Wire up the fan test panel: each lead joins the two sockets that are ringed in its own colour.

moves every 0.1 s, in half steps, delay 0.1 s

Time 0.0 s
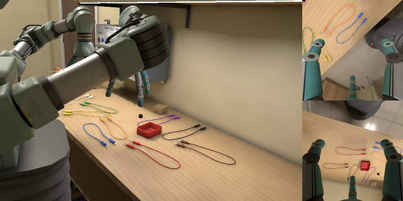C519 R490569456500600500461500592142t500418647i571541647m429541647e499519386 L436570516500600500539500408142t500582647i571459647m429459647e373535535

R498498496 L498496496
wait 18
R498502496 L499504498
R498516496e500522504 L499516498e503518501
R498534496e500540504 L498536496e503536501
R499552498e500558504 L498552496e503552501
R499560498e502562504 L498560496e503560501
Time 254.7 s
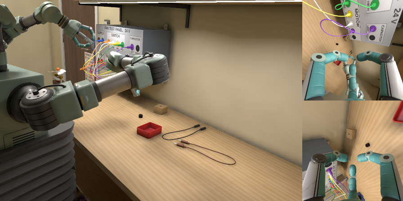C519 R494592556539566564428566476025t500480633i518510633m482510633e507547460 L430541581576559529530430564024t500520633i518490632m482490633e322536566

R630534465476498487500e521510461
R630534465476498487500
R630534465475498490500
R630536465476498492500
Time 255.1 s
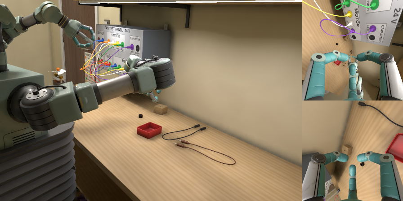C519 R516599550544572554433566466025t500480633i518510633m482510633e511549452 L430541581576559529530430564024t500520633i518490632m482490633e322536566

R629536467477496494500
R630542469479496493500
R625546474481496494500
R622560480482498495500
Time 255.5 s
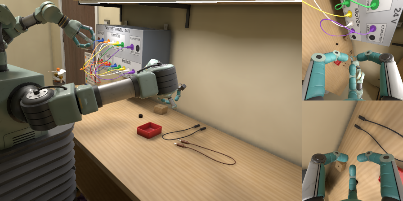C519 R538606545545577545437563456025t500480633i518510633m482510633e514552448 L430541581576559529530430564024t500520633i518490632m482490633e322536566

R610568488486498498500
R587576499490498498500
R562574507
R535562512
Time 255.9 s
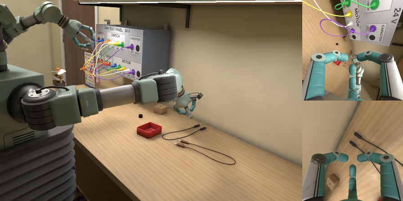C519 R556618543545580539438560450025t500480633i518510633m482510633e514560451 L430541581576559529530430564024t500520633i518490632m482490633e322536566

R521544510499500498500
R507522505
hold
hold
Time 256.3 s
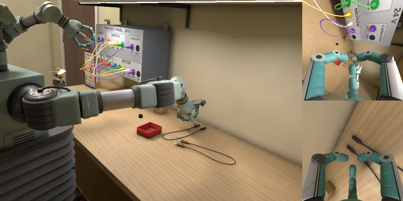C519 R560626545546580538438560449025t500480633i518510633m482510633e513566455 L430541581576559529530430564024t500520633i518490632m482490633e322536566

hold
hold
hold
R497496499 L497498499
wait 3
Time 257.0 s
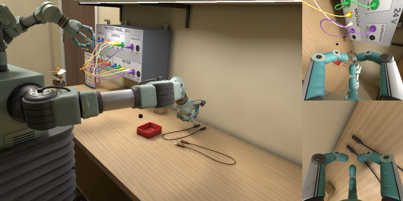C519 R560626545546580538438560449025t500480633i518510633m482510633e513567455 L430541581576559529530430564024t500520633i518490632m482490633e322536566

R505508506
R513520513500502500500
R520534522
R524538526500502500500
R521536521
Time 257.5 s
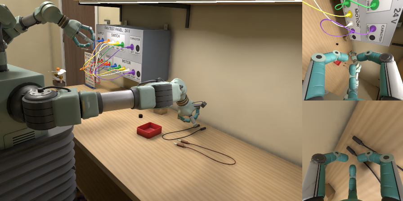C519 R562629547546580538438560449025t500480633i518510633m482510633e511569459 L430541581576559529530430564024t500520633i518490632m482490633e322536566

R517528516502502499500
R512520510 L498496496
R507514505t500504500i496498500m504498500
R504508503t500505500i496497500m504497500
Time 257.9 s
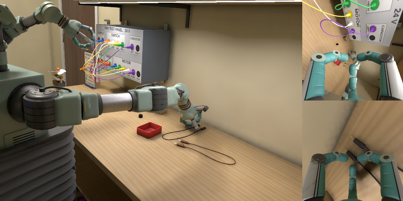C519 R566635551547580538438560450025t500480633i518510633m482510633e508575465 L430541581576559529530430564024t500520633i518490632m482490633e322536566

Ri496497500m504497500
Rt500504500i496497500m504497500
R498500496t500504500i495498500m505498500
Rt500504500i495498500m505498500
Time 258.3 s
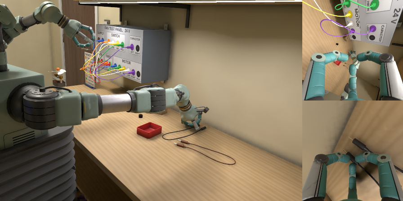C519 R566636551547580538437560450014t500485633i513507633m487507633e507576467 L430541581576559529530430564024t500520633i518490632m482490633e322536566

Rt500504500i495498500m505498500
Rt500501498i497499497m503498497
Rt500502498i495498495m505497495
R498494496t500503498i494497496m506497496
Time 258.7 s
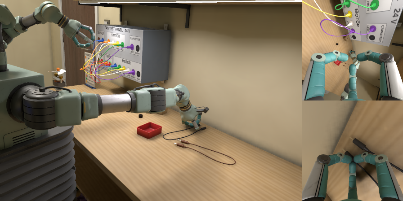C519 R566636551547580538438560450007t500489632i510506633m490506634e507576467 L430541581576559529530430564024t500520633i518490632m482490633e322536566

R496486497t500504499
R498474496i493497496m507497496
R498464496i492496495m508497495
R496448496t500503499i492496494m508496494
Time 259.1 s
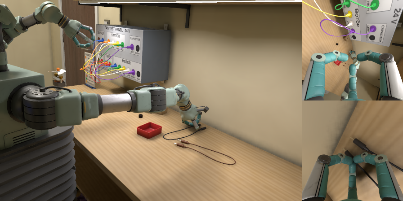C519 R566635552547580538438560450003t500492630i509505633m491504633e507575466 L430541581576559529530430564024t500520633i518490632m482490633e322536566

R488434495t500503499i491496494m509496494
R464418491502498499500m509496493
R437408486505496497500t500504499i490495493m510495493
R408410481507492496500t500504498i489495492m511495492
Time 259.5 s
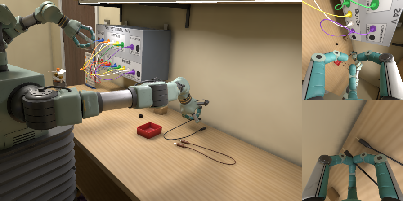C519 R565625551547580538438560450002t500493630i509504633m491504633e509569464 L430541581576559529530430564024t500520633i518490632m482490633e322536566

R391418478510492497500t500505497i488494491m512494491e520432437
R381428476513490498500
R375436477514488497500t500506497i487494490m514494490
R374440475514486497500i486493489m514493489
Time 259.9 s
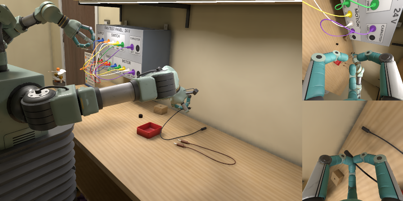C519 R548611549547576545441565451001t500493630i509504633m491504633e513557452 L430541581576559529530430564024t500520633i518490632m482490633e322536566

R372440476517486498500
R374440475517486498500t500507496i485493488m515493488
R372440476518484500500
R374440475516484501500
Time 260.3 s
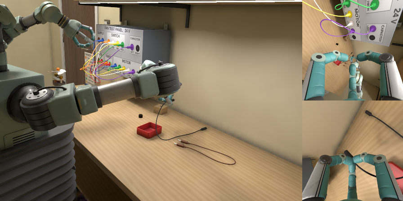C519 R527601545544571555446570453001t500494630i509504633m491504633e515551444 L430541581576559529530430564024t500520633i518490632m482490633e322536566

R372440476516486501500
R374440475514486502500e488464499
R375442477514488502500e486460507
R382444478512488501500
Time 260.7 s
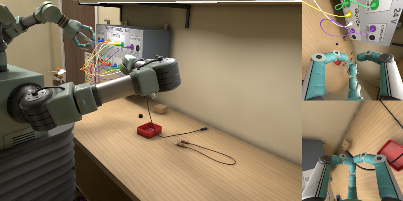C519 R505591542539565565450575456001t500494630i509504633m491504633e514546441 L430541581576559529530430564024t500520633i518490632m482490633e322536566

R394450479510492502500
R416460484505494502500
R438470488
R465482493
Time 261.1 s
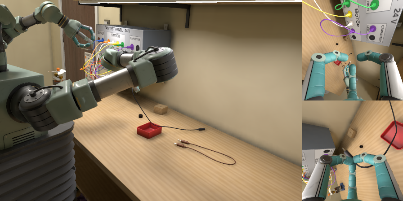C519 R487582539535561571452577458001t500494630i509504633m491504634e511539443 L430541581576559529530430564024t500520633i518490632m482490633e322536566

R484490495500498500500
hold
hold
hold
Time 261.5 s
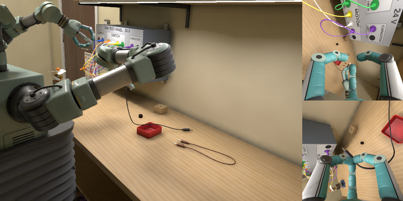C519 R482580538534561572452577458001t500494630i509504633m491504634e510537444 L430541581576559529530430564024t500520633i518490632m482490633e322536566

R499498498
hold
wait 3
B500498497
B499490485
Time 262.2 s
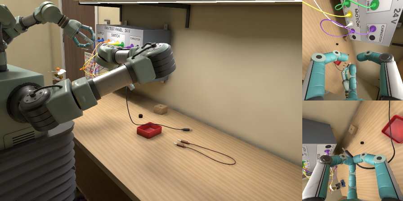C519 R482580538534561572452577457001t500494630i509504633m491504634e510537444 L430541581576559529530430564024t500520633i518490632m482490633e322536566

B497478467
B494466449
B492459439
B492457437
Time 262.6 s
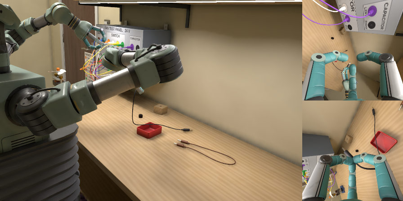C519 R498580520542561568448577462001t500494630i509504633m491504634e515537427 L450541569578559520537430561024t500520633i518490632m482490633e338536565

B494461444
B495471457
B497485476
B499492486
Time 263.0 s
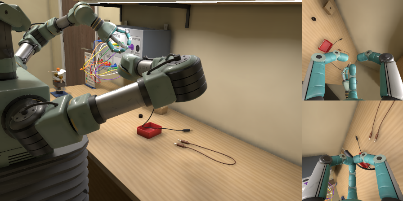C519 R519581489550561562443577471001t500495630i509504633m491504634e521537395 L479541543580559509546429554024t500520633i518490632m482490633e368536558

B502488480
B503476463
B504465447
B504458438
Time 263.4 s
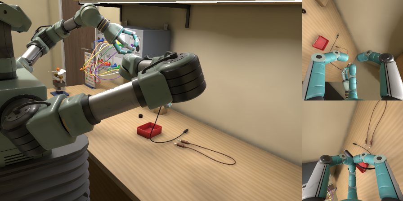C519 R526580478556561557442577474001t500495630i509504633m491504634e522537382 L490542536581558502549430552024t500520633i518490632m482490633e380536555

B504458437
L493496499500500500500 B503463445
L484496512 B502474460
B501487479
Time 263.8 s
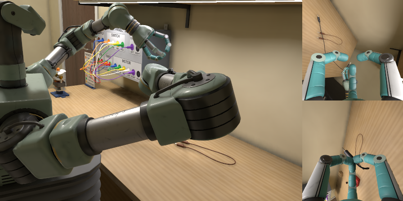C519 R546581439564561547438577486001t500495630i509504633m491504634e524537348 L521541502580559490558430541024t500520633i518490632m482490633e414536543

hold
hold
hold
hold
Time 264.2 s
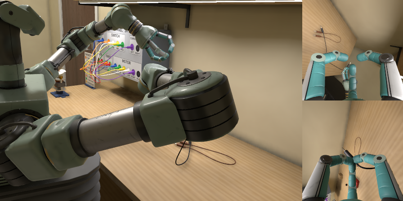C519 R546580437565561546438577486001t500495630i509504633m491504634e524536342 L522541501580559487558430541024t500520633i518490632m482490633e420536541

hold
hold
hold
hold
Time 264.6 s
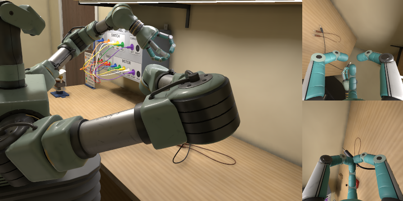C519 R547581436565561546438577487001t500495630i509504633m491504634e524537341 L522541499580559487559430541024t500520633i518490632m482490633e421536540

hold
hold
hold
hold
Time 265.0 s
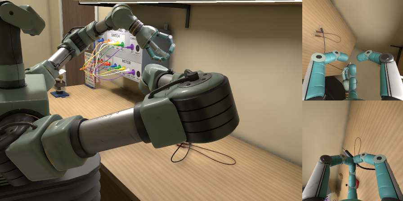C519 R547580436565561546438577487001t500495630i509504633m491504634e524537341 L522541500580559487558430541024t500520633i518490632m482490633e421536540

hold
hold
hold
hold
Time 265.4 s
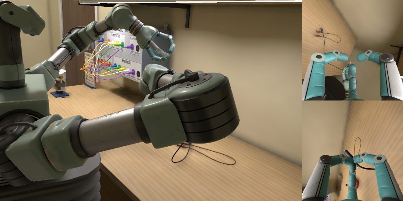C519 R547580436565561546438577487001t500495630i509504633m491504634e524537341 L522541500580559487558430541024t500520633i518490632m482490633e421536540

hold
hold
hold
hold
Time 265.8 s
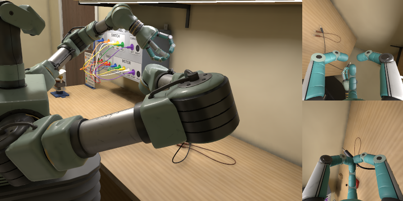C519 R547580436565561546438577487001t500495630i509504633m491504634e524537341 L522541500580559487558430541024t500520633i518490632m482490633e421536540

hold
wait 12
R492510497 L504514494503496501500
R484524495 L511534490503492501500
R476540492 L520560486506484504500
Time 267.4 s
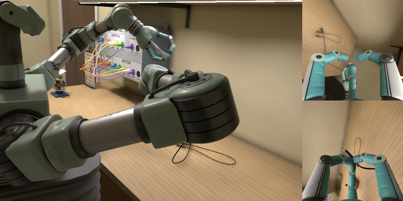C519 R546581436565561546438577487001t500495630i509504633m491504634e524537341 L523542500580559489558430541024t500520633i518490632m482490633e421536540

R473548491 L527576482509478505500
R473548491 L530586479512470507500
R476544492 L531592476513464509500
R479534495 L531590478512460512500
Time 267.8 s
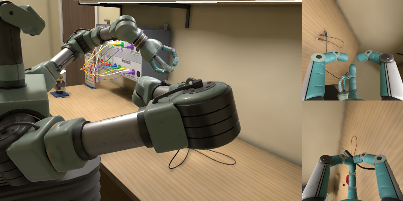C519 R542589435565561546438577487001t500495630i509504633m491504634e525540343 L527556497578562502555429545024t500520633i518490632m482490633e427537539

R484524495 L530588479512460514500
R489512496 L530582479512460514500
L528580480512458514500
L529578481510458515500e593486427
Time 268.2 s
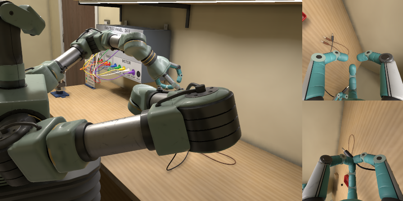C519 R540594435565561546438577487001t500495630i509504633m491504634e527543344 L532571495570567524549430552024t500520633i518490632m482490633e440534531

L529578481508458516500
L530578483506458517500
L528580484504458518500
L529584486503458519500
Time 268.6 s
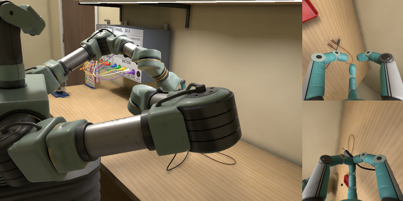C519 R540594434565561546438577487001t500495630i509504633m491504634e527543344 L537585492555572543541432560024t500520633i518490632m482490633e455532519

L530588488500460518500
L530594489499460516500
L530598494497460517500
L530606501496464515500
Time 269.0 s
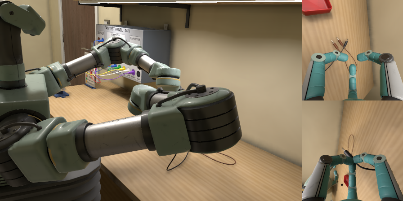C519 R540594434565561546438577487001t500495630i509504633m491504634e527543344 L542601491535576554533436569024t500520633i518490632m482490633e469538506

L527608509495468513500
L522598518497478508500
L513580522497486504500
L507556523
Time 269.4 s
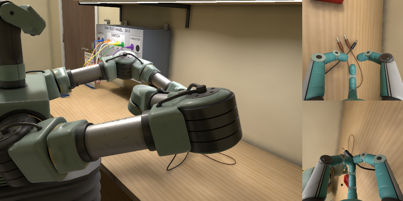C519 R540594434565561546438577487001t500495630i509504633m491504634e527542344 L547619492519580557525439576024t500520633i518490632m482490633e479551497

L502538517
L501520511
hold
hold
